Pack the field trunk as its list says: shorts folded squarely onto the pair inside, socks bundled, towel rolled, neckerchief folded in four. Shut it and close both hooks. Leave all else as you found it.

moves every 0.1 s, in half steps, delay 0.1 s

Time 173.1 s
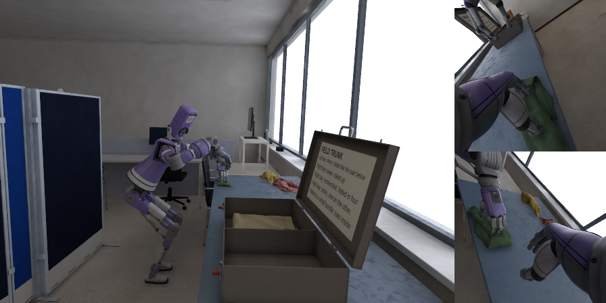C508 R495600770500600500581500559045t515517624i521577625m504577625r487577622e421582715 L492633822500600500477500597072t515496625i521410626m504409625r487409622e462587915

L500510502
L500510500
L500510500
L502510500
L500510500
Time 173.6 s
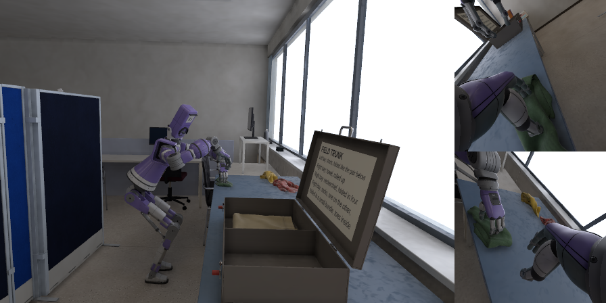C508 R495600770500600500581500559045t515517624i521577625m504577625r487577622e421581715 L492635822500600500477500597072t515497624i521410626m504409625r487409622e462589915

L500508500
hold
L500508500
L500510500
Lm499500501r500500499
L500510502
Lt499498500i500499500
hold
Lt500496500i500501500m500501500r500504501
Lt501487500i500507500m500504500r500506501
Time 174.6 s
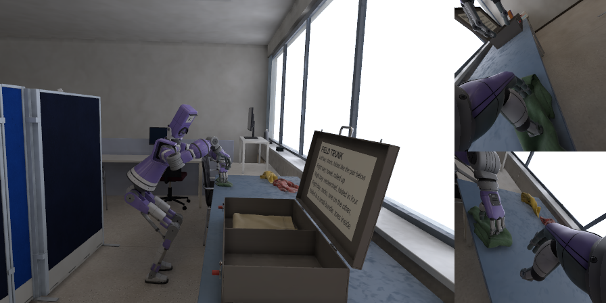C508 R495600770500600500581500559045t515517624i521577625m504577625r487577622e421582715 L492636822500600499477501597072t515497624i521410626m504410625r487409621e461589915

Lt501479500i500511500m500507500
Lt501481499i500511500m500507500r500505500
Lt501486499i500509500m500507500r500506500
Lt500493499i500507499m500508500r500509500
Lt500498499m500505500r500507500
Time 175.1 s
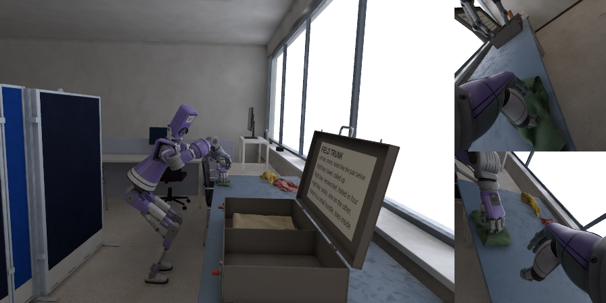C508 R495600770500600500581500559045t515517624i521577625m504577625r487577622e421582715 L493636822500600499477501597043t516478624i521421626m504418625r487418622e461589915

Lt500505501i500499500m500500501r500501500
Lt500511501i500493501m500495501r500494500
Lt500513501i500492501m500494501r500493500
Lt500513500i500492500r500494500
Lt500511500i500494500m500496501
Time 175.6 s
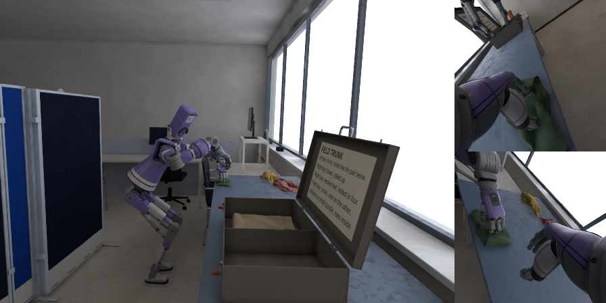C508 R495600770500600500581500559045t515517624i521577625m504577625r487577622e421581715 L493636822500600499477501597053t515486624i521419626m504418625r487417622e461589915

Lt500508500i500495500m500496501
hold
Lt500494500i500501500m500501500r500505500
Lt501483499i500508499m500504499r500506500
Lt502471496i500515498m500508499
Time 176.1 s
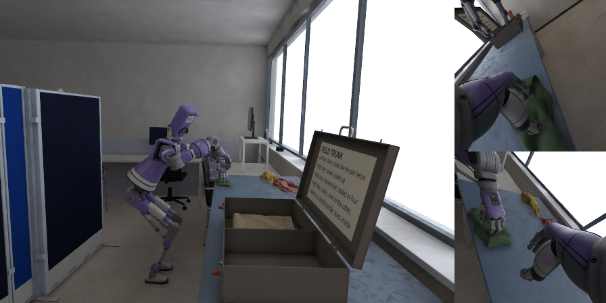C508 R495600770500600500581500559045t515517624i521577625m504577625r487577622e421582715 L493636822500600499477501597061t515492624i521416626m504416625r487418622e461589915

L500512502t502468494i500518498m500510499
Lt502478495i500514498m500509499r500505500
Lt500494499i500507499m500507500r500508500
Lt500502502i500502500m500504501
Lt499511503i500497501m500499501r500501500
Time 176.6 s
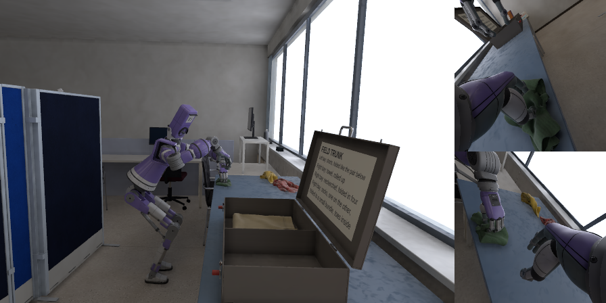C508 R495600770500600500581500559045t515517624i521577625m504577625r487577622e421582715 L493636822500600499477501597017t517462620i521432624m504428623r487426622e461590915

Lt499518504i500492502m500495502r500496500
Lt499520503i500490501m500494501r500494500
Lt499518502i500490501m500494502
Lt499515501i500492500m500495501r500496500
Lt499512501i500494501
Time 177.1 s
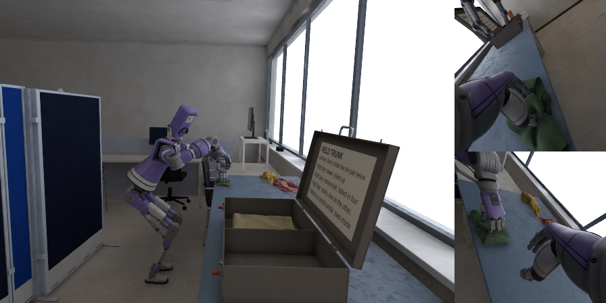C508 R495600770500600500581500559045t515517624i521577625m504577625r487577622e421581715 L493636822500600499477501597043t515481624i521424625m504423625r487422622e461589915

Lt500509501r500498499
Lt501497500i500500501m500499500r500504500
Lt502483498i500507499m500503500r500506500
Lt503470494i500515498m500507499
L500510500t504461488i500521495m500511498
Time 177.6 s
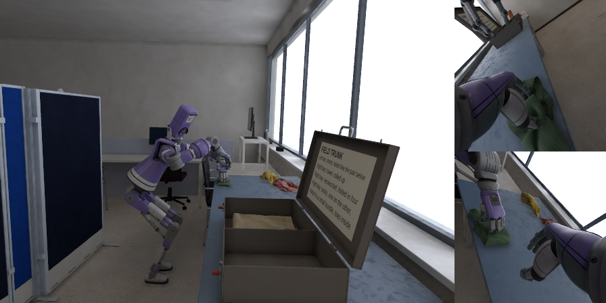C508 R495600770500600500581500559045t515517624i521577625m504577625r487577622e421582715 L493636822500600499477501597041t515480624i521424625m504423624r488425622e461589915

Li500518495m500511498r500504500
Lt501488497i500510498m500507500r500506500
L498508502t500495499i500507499
L498510502t499505502i500502500m500501501r500501500
Lt498515504i500496501m500498501r500498500
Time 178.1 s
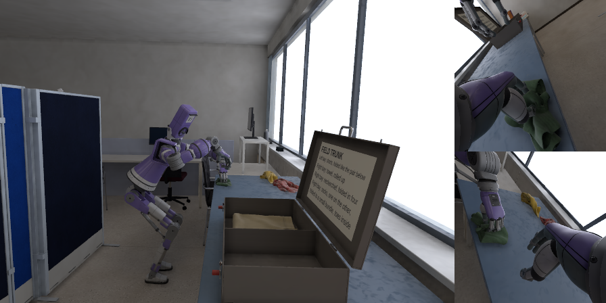C508 R495600770500600500581500559045t515517624i521577625m504577625r487577622e421581715 L493636822500600499477501597010t517459620i521435624m504432624r487431622e461589915

Lt498518505i500494502m500497502r500497500
Lt498518504i500493502m500496502
Lt499515503i500493502m500496502r500498500
Lt499512501i500493501
Lt500510501m501497502
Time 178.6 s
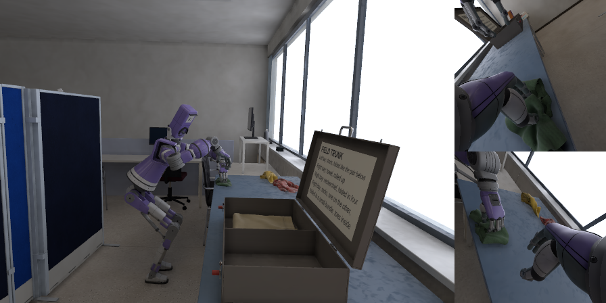C508 R495600770500600500581500559045t515517624i521577625m504577625r487577622e421581715 L493636822500600499477501597032t514477625i521431625m504429625r487428622e461589915

Lt500505500i500497500m501500501r500502500
L500512502t501500500i501500500m500499501
Lt502488498i500506499m500502499r500507500
L500510502t502478495i500511497m500505498
Lt503470491i499516496m500507498r500504500
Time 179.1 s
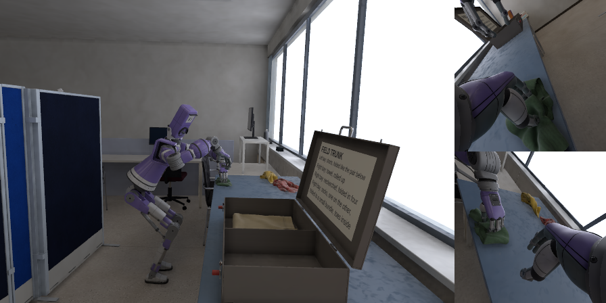C508 R495600770500600500581500559045t515517624i521577625m504577625r487577622e421582715 L493636822500600499477501597030t515476624i521431625m504430625r487432622e462589915

L498510502t502479494i499511497r500502500
Lt502485495i500510498m500505500r500503500
L500510502t501490497i500508498
L500510502t501494498i500506499r500504500
Lt500500501i500503500m500502501r500504500
Lt499504502i500500501m500500501r500504500
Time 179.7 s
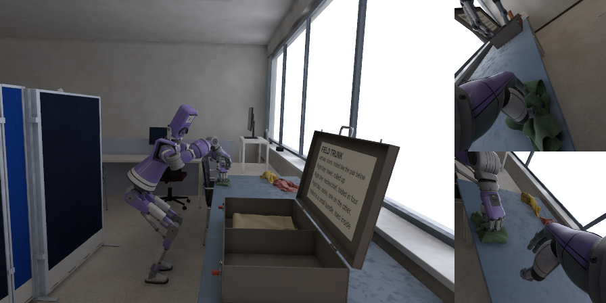C508 R495600770500600500581500559045t515517624i521577625m504577625r487577622e421581715 L493636822500600499477501597010t516463622i521438624m504436624r487437622e461590915

hold
Lt500496499i500504499m500502500r500503499
Lt501489497i500507498m500504499
Lt502481493i499512496m500507498
Lt503473488i499517494m500509497r500502500
Lt503471486i499518493m500509497r500503500
L500512502t503471485i499519492m501509497
Lm501509497
Lt504471485i500520492m501510497r501503499
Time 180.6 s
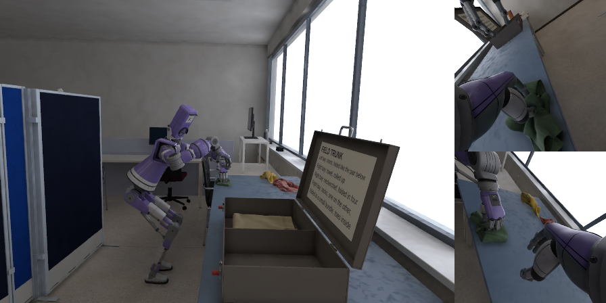C508 R495600770500600500581500559045t515517624i521577625m504577625r487577622e421581715 L493636822500600499477501597007t516462622i520440624m504439624r487440622e461590915

Lt504471485
Lr500503500
Lt503470485i500521492r500504500
L498510502m500510496
hold
Lt503468484i496521491m500511496
Lr500503499
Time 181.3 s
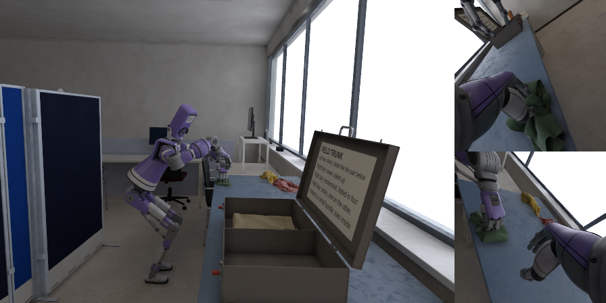C508 R495600770500600500581500559045t515517624i521577625m504577625r487577622e421582715 L493636822500600499477501597007t517462623i524441625m504440624r487442623e461589915

hold
Lr500503499
L500508504i498522491
L500502504r501503499
L502490504
L502478502t504467483i499523490r501503499
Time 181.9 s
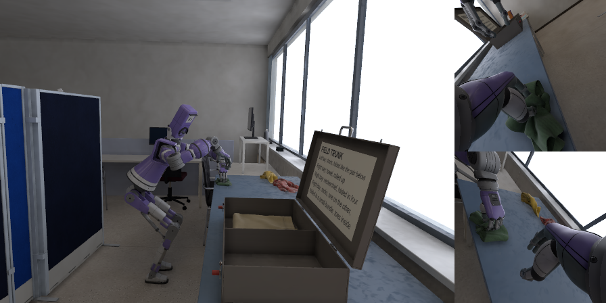C508 R495600770500600500581500559045t515517624i521577625m504577625r487577622e421582715 L492636822500600499477501597006t516462623i520440626m504441625r487443622e461589915

L502468502m501511496r500503499
L502458500
L502456500r500503499
L502456500t502465482m500512495
L502456502r500503499
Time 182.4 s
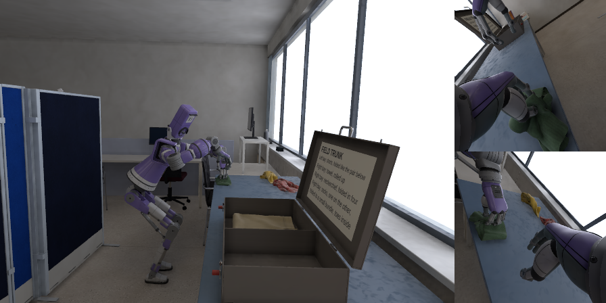C508 R495600770500600500581500559045t515517624i521577625m504577625r487577622e421581715 L493627822500600500477500597006t519463623i527443625m505441625r487445622e462585915

L502456502502500500500i492520491
L502456502e502470498
L502456500e502470496
L502456500t502463481i490517492m500512494r501503500
L502456500500502500500
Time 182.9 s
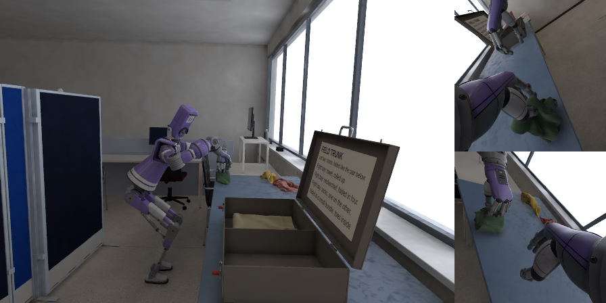C508 R495600770500600500581500559045t515517624i521577625m504577625r487577622e421581715 L493616823500600501476499597006t518464624i530445625m505442625r487446622e463579914

L502462502
L502466502
L500472502
L500480500i490518492
L502488500
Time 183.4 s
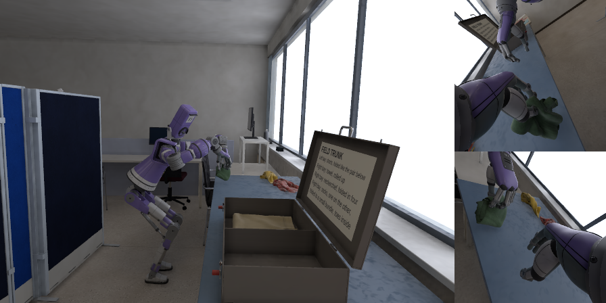C508 R495600770500600500580500559045t515517624i521577625m504577625r487577622e421581715 L494606823500600501477499597006t518464624i530445625m505442625r487447623e463574913

hold
Lt502463481i491519491
L498500500
Li493521490
L500500500i497523490
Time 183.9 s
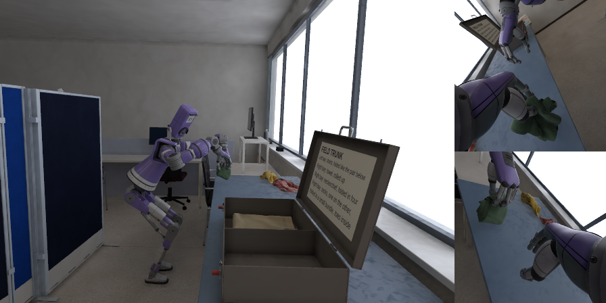C508 R495600770500600500581500559045t515517624i521577625m504577625r487577622e421581715 L494604823500600501477499597006t516463624i523442626m505442625r488448622e463573913

hold
Li500524489
Lm500512495
hold
hold
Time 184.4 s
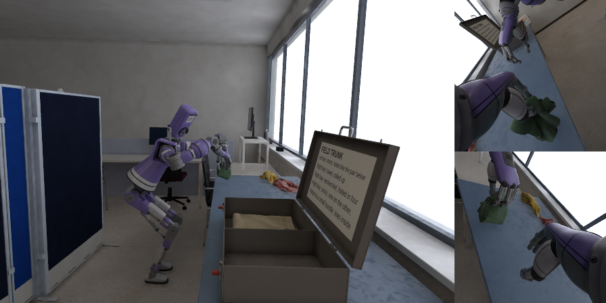C508 R495600770500600500581500559045t515517624i521577625m504577625r487577622e421581715 L494604823500600501477499597006t515463624i520442626m504442625r488448622e463574913

Lr500502499
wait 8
R498498500500502500500 L502496506500494500500
R496494498500504500500 L505490516500490500500
R496490496498506500500 L508486527500484500500
R494488496498506500500 L510482533500480500500
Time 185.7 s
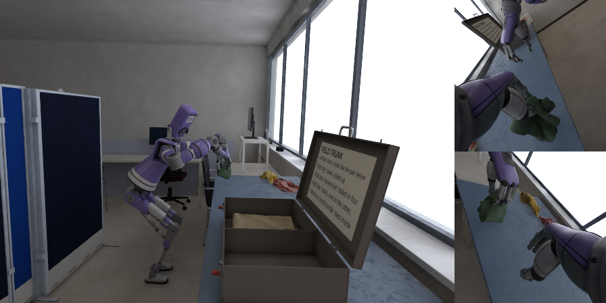C508 R495600770500600500581500558045t515517624i521577625m504577625r487577622e421581715 L494603825500600501474499597005t515463624i520442626m504442625r487448622e462573914

R492488495500508500500 L511478539500476500500e484478529
R490486493500508500500 L513476541500472500500
R490486493500508500500 L513476543500472500500
R492484493500508500500 L513476545502472500500
R492484493500508500500 L515476543502472500500
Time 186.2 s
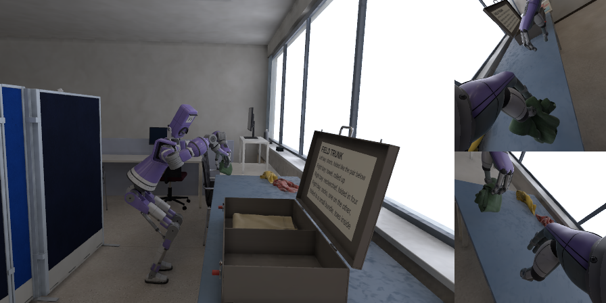C508 R493596768500600499585500552045t515517624i521577625m504577625r487577622e420580714 L497598835500600500453500588005t514463624i520442626m504442625r487448622e458569922

R490486493500508502500 L515474543500472500500
R490486493500508502500 L513474545500472500500
R492486493500510500500 L513474545500472500500m501513494
R492486493500508500500 L513476543500472500500
R490484493500508500500 L513476543500472500500e481478519
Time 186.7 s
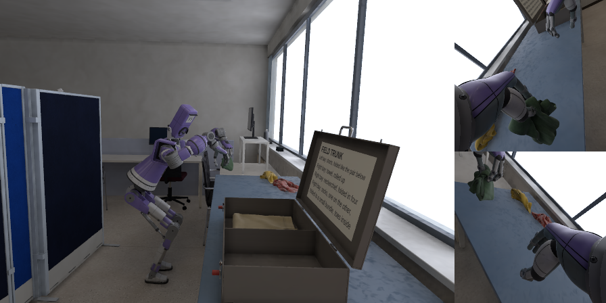C508 R490593767500600499589501545045t515517624i521577625m504577625r487577622e418579714 L501591846499600500432499574005t513463624i520443626m504442626r487448622e453565928

R490484493500508500500 L513476543502472500500
R492486493500510500500 L513476543502472500500
R492486493500508500500 L513476543500472500500
R492486493500508500500 L515476545500472498500
R490486493500508500500 L513476545500472500500
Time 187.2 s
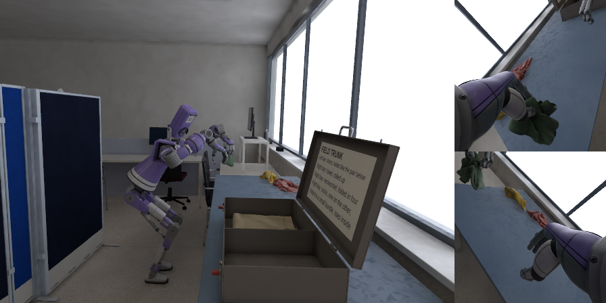C508 R488589765500600500592500538045t515517624i521577625m504577625r487577622e417578713 L505585858499600500416499554005t512463623i520443626m504442626r487447622e449561933

R490486493500508500500 L513476543500474500500
R492484493500508500500 L515474543500472500500
R492486495500508500500 L513476541500472500500
R492488495500508500500 L511478537502476500500
R494490496500506502500 L510482533502480500500
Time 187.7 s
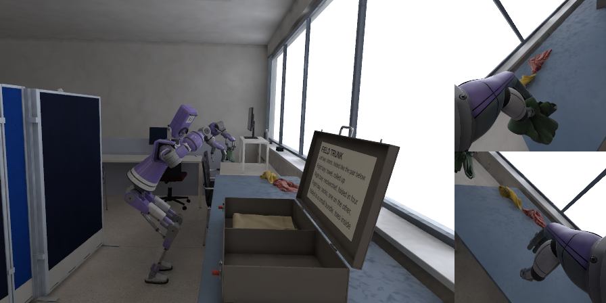C508 R486585763500600500595500531045t515517624i521577625m504577625r487577622e416577713 L508578870499600499405500531005t511463623i520444626m504441626r487447622e446558935

R496492496500504502500 L506488523500484500500
R498494498500504500500 L505492514500490498500r501507497
L501496508
L500498504500498500500t509463482
hold
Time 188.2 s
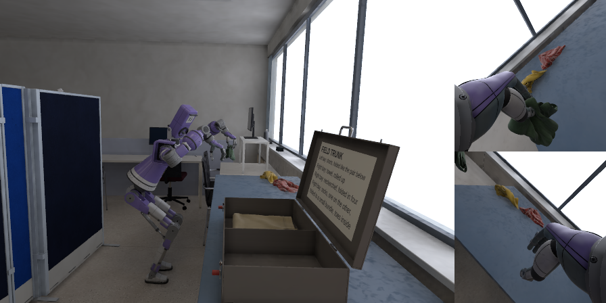C508 R485583762500600500596500527045t515517624i521577625m504577625r487577622e417576713 L510575875500600500402500519005t510463623i520444625m504441626r487448622e444556936

Lr501506497
Lt509463481
hold
hold
hold
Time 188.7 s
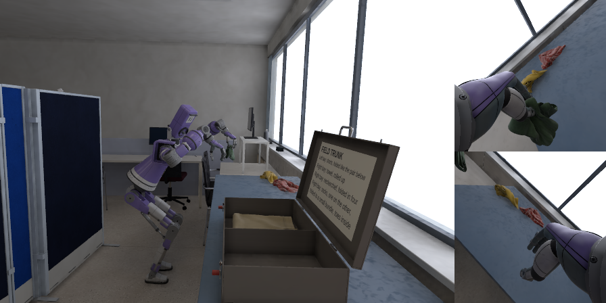C508 R485583762499600500596501527045t515517624i521577625m504577625r487577622e417576713 L510575875500600500402500519005t510463624i520444625m504441626r487449622e444556936

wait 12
B500499500
B500497500
B500496500
B500495500
B500495500
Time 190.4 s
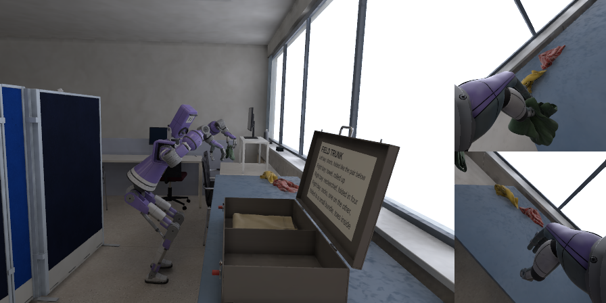C508 R485583762499600500596501527045t515517624i521577625m504577625r487577622e417576712 L510575874500600500402500519005t510463624i520444625m504441626r487449622e444556935

B500493500
B501492500
B501491500
B500491499
B500490499
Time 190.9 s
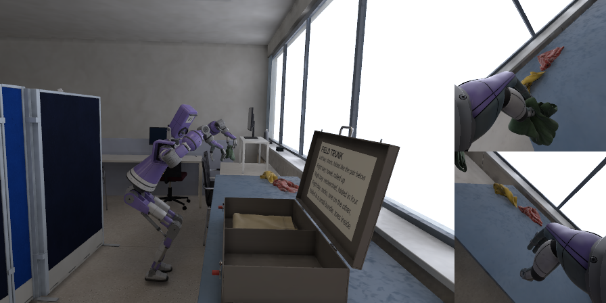C508 R485583758499600500596501527045t515517624i521577625m504577625r487577622e417576709 L510575871500600500402500519005t510463624i520444625m504441626r487449622e445556931

B501488500
B501487500
B501486500
B500485500
B500484500
